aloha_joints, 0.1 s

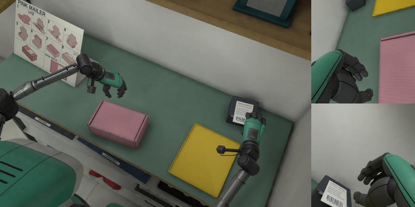R joints 30 35 11 78 73 -35 -42, 675 -455 171, 71 8 -70, 69 9 72, 22, tips 15 28 124, 21 66 126, 4 66 126, -13 66 121, -28 68 109. L joints 83 38 -70 85 85 -69 -13, 579 95 155, -4 7 -100, -55 83 8, 25, tips 15 -27 125, 21 -67 125, 4 -66 126, -12 -68 121, -28 -69 109. Torso joints 240. Base. Camera -11 -347 1208, 50 21 -84, 40 -91 1
[1.454, 0.657, -1.219, 1.479, 1.478, -1.200, -0.235, 0.26, 0.015, -0.027, 0.125, 0.021, -0.067, 0.125, 0.004, -0.066, 0.126, -0.012, -0.068, 0.121, -0.028, -0.069, 0.109, 0.525, 0.618, 0.190, 1.363, 1.272, -0.605, -0.737, 0.23, 0.015, 0.028, 0.124, 0.021, 0.066, 0.126, 0.004, 0.066, 0.126, -0.013, 0.066, 0.121, -0.028, 0.068, 0.109, 0.240, 0.000, 0.000, 0.000]

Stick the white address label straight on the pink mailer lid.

[1.452, 0.663, -1.217, 1.484, 1.480, -1.199, -0.238, 0.26, 0.015, -0.026, 0.124, 0.021, -0.067, 0.125, 0.004, -0.066, 0.126, -0.012, -0.068, 0.121, -0.028, -0.069, 0.109, 0.521, 0.619, 0.189, 1.373, 1.263, -0.604, -0.726, 0.24, 0.015, 0.028, 0.125, 0.021, 0.065, 0.126, 0.004, 0.066, 0.126, -0.013, 0.066, 0.121, -0.028, 0.068, 0.109, 0.240, 0.000, -0.001, -0.001]
